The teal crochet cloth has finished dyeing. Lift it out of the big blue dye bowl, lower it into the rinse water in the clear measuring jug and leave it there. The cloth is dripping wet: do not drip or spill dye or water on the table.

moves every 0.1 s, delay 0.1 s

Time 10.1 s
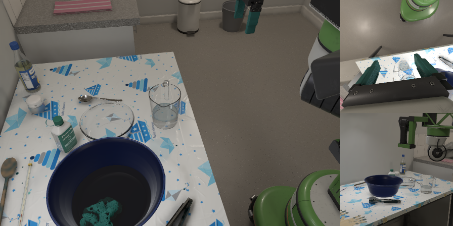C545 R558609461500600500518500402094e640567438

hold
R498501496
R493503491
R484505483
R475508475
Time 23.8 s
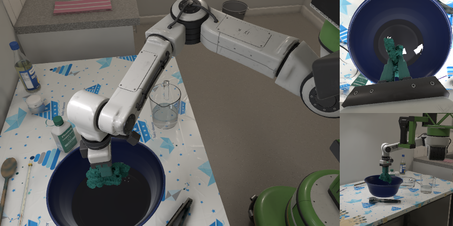C545 R456663356500600500518500402016e511584419

hold
hold
hold
hold
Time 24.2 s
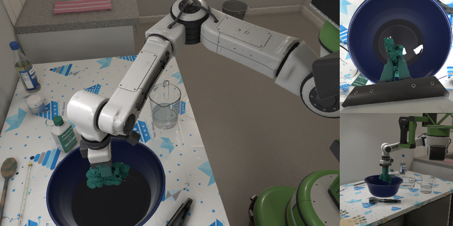C545 R456663356500600500518500402016e511584419

hold
hold
hold
hold
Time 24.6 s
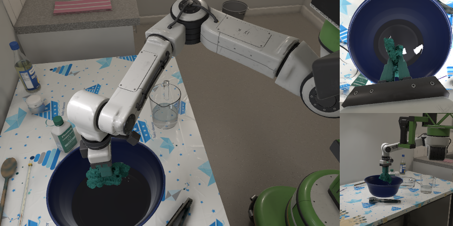C545 R456663356500600500518500402016e511584419

hold
hold
hold
hold
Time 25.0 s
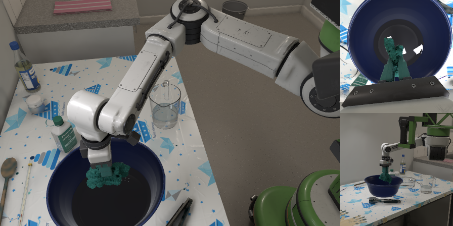C545 R456663356500600500518500402016e511584419

hold
hold
hold
hold
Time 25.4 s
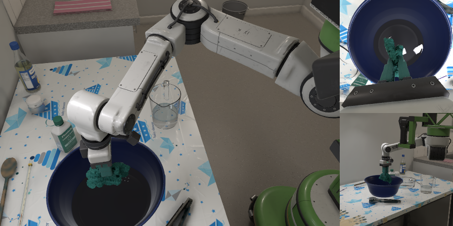C545 R456663356500600500518500402016e511584419

hold
hold
hold
hold
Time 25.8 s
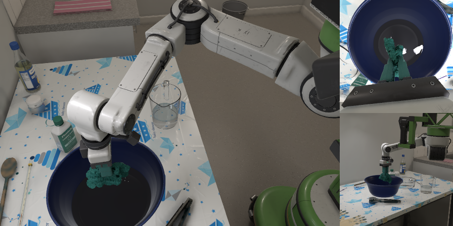C545 R456663356500600500518500402016e511584419

hold
hold
hold
hold
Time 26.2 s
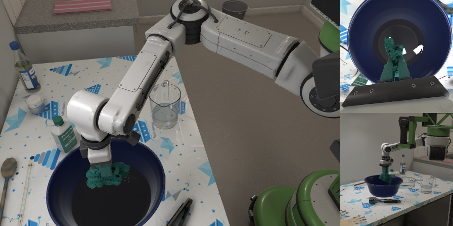C545 R456663356500600500518500402016e511584419

hold
hold
hold
hold
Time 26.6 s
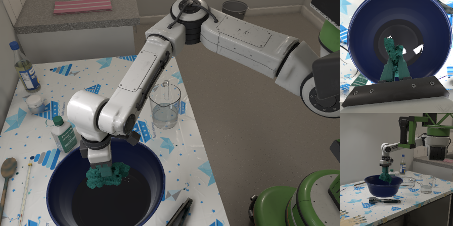C545 R456663356500600500518500402016e511584419

hold
hold
hold
hold
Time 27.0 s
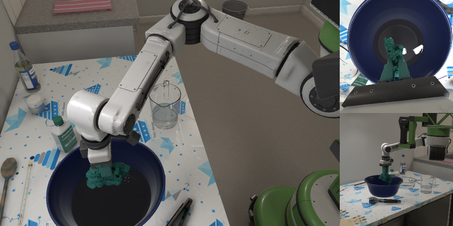C545 R456663356500600500518500402016e511584419

hold
hold
hold
hold
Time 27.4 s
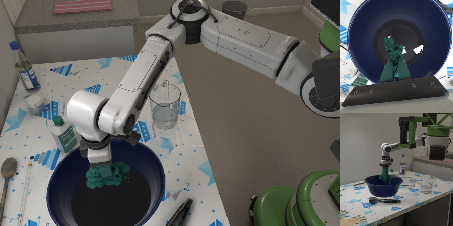C545 R456663356500600500518500402016e511584419

hold
hold
hold
hold
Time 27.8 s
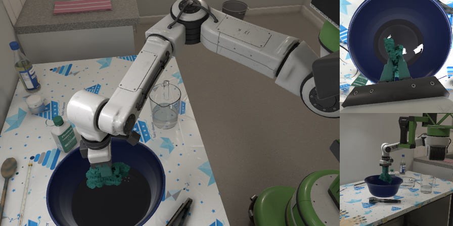C545 R456663356500600500518500402016e511584419

hold
hold
hold
hold
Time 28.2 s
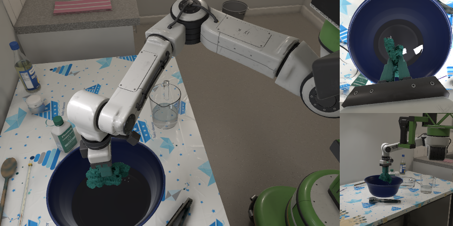C545 R456663356500600500518500402016e511584419

hold
hold
hold
hold
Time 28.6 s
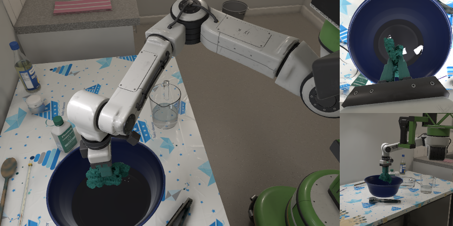C545 R456663356500600500518500402016e511584419

hold
hold
hold
hold
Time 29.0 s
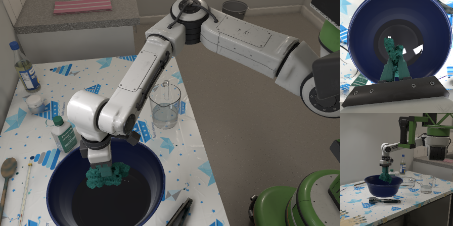C545 R456663356500600500518500402016e511584419

hold
hold
hold
hold
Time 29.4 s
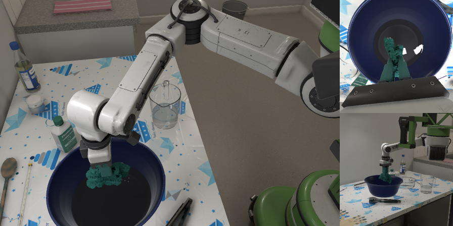C545 R456663356500600500518500402016e511584419

hold
hold
hold
hold
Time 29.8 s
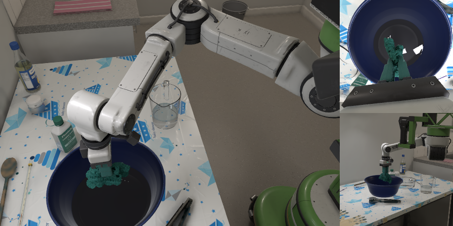C545 R456663356500600500518500402016e511584419

hold
hold
hold
hold
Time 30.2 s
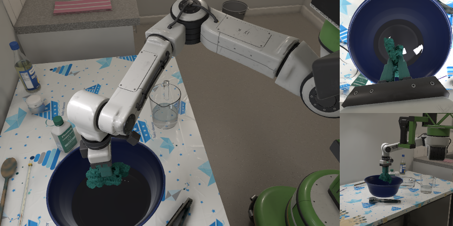C545 R456663356500600500518500402016e511584419

hold
hold
hold
hold
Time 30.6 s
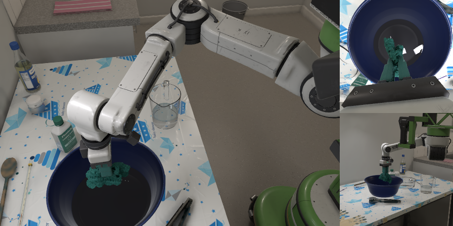C545 R456663356500600500518500402016e511584419

hold
hold
hold
hold
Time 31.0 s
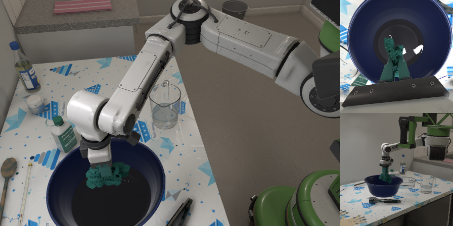C545 R456663356500600500518500402016e511584419

hold
hold
hold
hold
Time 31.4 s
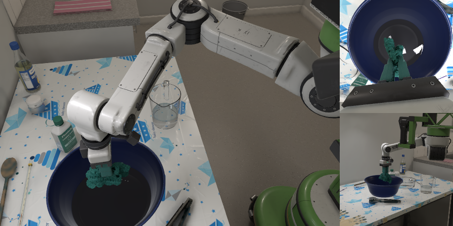C545 R456663356500600500518500402016e511584419

hold
hold
hold
hold
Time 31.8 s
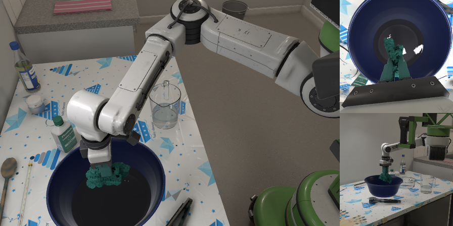C545 R456663356500600500518500402016e511584419

hold
hold
hold
hold
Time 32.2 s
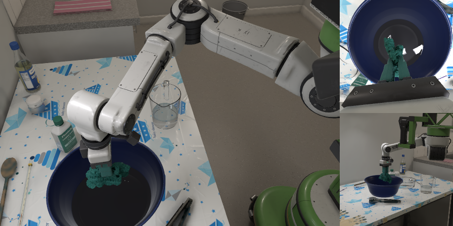C545 R456663356500600500518500402016e511584419

hold
hold
hold
hold
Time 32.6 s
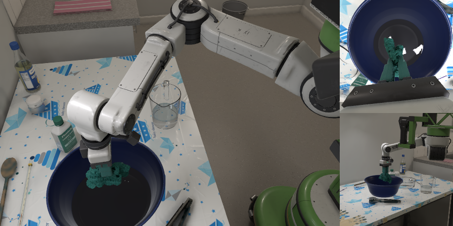C545 R456663356500600500518500402016e511584419

hold
hold
hold
hold
